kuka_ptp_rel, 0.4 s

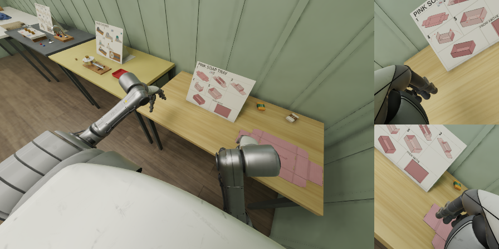R joints 5 -5 -46 137 -29 -115 28, 402 -58 1014, 0 0 -100, 100 0 0, 104, tips 9 -10 133, 25 112 135, 7 113 135, -11 113 131. L joints 0 47 0 127 36 -81 27, 512 434 991, 0 0 -100, -100 0 0, 104, tips 9 10 133, 25 -112 135, 6 -113 135, -11 -113 131. Torso joints 834. Base. Camera 112 37 1523, 52 27 -81, 46 -89 0

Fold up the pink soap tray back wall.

R: PTP_REL {A1 -0.11, A2 -0.06, A3 -0.49, A4 0.21, A5 -0.45, A6 -0.15, A7 0.06}
L: PTP_REL {A1 -0.37, A2 0.05, A3 0.30, A4 0.41, A5 0.06, A6 0.02, A7 0.02}
SET_base({forward 0.4, left 0.0, turn_left -0.03})
